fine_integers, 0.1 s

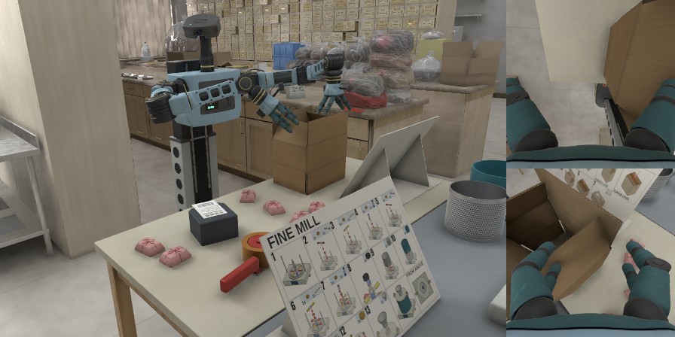R 579 -19 1072, 53 55 -65, 72 -69 0, 99, tips 19 -58 131, 19 57 132, -19 58 131, -19 -55 132. L 523 314 1042, 5 0 -100, 4 -100 0, 112, tips 19 95 113, 19 -95 113, -19 -94 113, -19 95 113. Base. Camera 1563 -1091 1396, -71 63 -33, 67 74 -3
57850,-1851,107193,-23750,-10134,-11002,9909,1852,-5781,13124,1857,5747,13151,-1857,5796,13113,-1857,-5521,13189,52293,31357,104224,31369,584,783,11170,1894,9455,11290,1857,-9458,11290,-1857,-9446,11303,-1857,9474,11269,0,0,0

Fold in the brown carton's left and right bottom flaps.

57760,512,104067,-23773,-10126,-11039,9953,1854,-5801,13119,1857,5783,13142,-1857,5802,13107,-1857,-5904,13101,52468,29101,101137,31412,608,789,11170,1891,9438,11384,1857,-9467,11247,-1857,-9468,11241,-1857,9458,11285,20,24,-2
